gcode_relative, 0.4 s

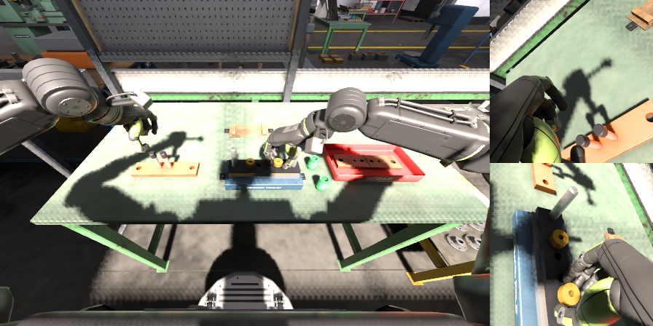R 430 -97 78, 0 -1 -100, 56 83 -1, 29, tips 15 23 124, 21 66 126, 4 68 125, -12 68 122, -28 71 110. L 459 269 131, 0 0 -100, -100 -2 0, 31, tips 16 -16 107, 16 -79 108, 6 -43 74, -10 -41 66, -22 -39 60. Base. Head 0 48. Camera 101 1 438, 67 0 -74, 0 -100 0

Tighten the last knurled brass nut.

T1 G91 G1 X0.0 Y0.0 Z0.0 A0.0 B0.0 C0.0 S7.7
T1 M100 (thumb) 0.1 3.3 0.1
T1 M100 (index) 0.1 -2.5 -0.6
T1 M100 (middle) 0.0 -4.5 0.1
T1 M100 (ring) 0.0 -7.1 0.0
T1 M100 (little) 0.4 -8.2 0.0
T2 G91 G1 X0.0 Y0.3 Z-0.1
